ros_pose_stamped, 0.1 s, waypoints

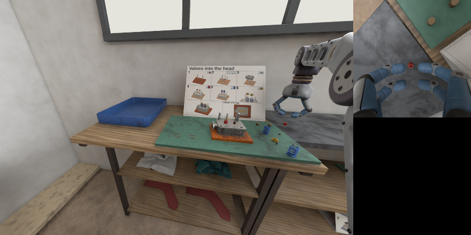R 915 -216 47, -1 0 -100, 61 80 -1, 22, tips 18 -19 130, 18 19 131, -18 19 131, -18 -19 130. Base. Camera 314 207 261, 90 17 -40, 18 -98 0
pose: {position: {x: 0.9153, y: -0.2160, z: 0.0474}, orientation: {x: -0.320, y: -0.947, z: 0.001, w: 0.006}}
gripper: {position: 0.0217}
thumb: {thumb_x: 0.0183, thumb_y: -0.0187, thumb_z: 0.1303}
index: {index_x: 0.0184, index_y: 0.0190, index_z: 0.1306}
middle: {middle_x: -0.0184, middle_y: 0.0189, middle_z: 0.1306}
ring: {ring_x: -0.0184, ring_y: -0.0191, ring_z: 0.1304}
base: {forward: 0.0000, left: 0.0000, turn_left: 0.000}

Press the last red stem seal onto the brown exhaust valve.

pose: {position: {x: 0.9235, y: -0.2321, z: 0.0284}, orientation: {x: -0.372, y: -0.928, z: 0.001, w: 0.004}}
gripper: {position: 0.0218}
thumb: {thumb_x: 0.0183, thumb_y: -0.0188, thumb_z: 0.1312}
index: {index_x: 0.0184, index_y: 0.0191, index_z: 0.1306}
middle: {middle_x: -0.0184, middle_y: 0.0190, middle_z: 0.1305}
ring: {ring_x: -0.0184, ring_y: -0.0192, ring_z: 0.1303}
base: {forward: 0.0007, left: 0.0000, turn_left: 0.000}
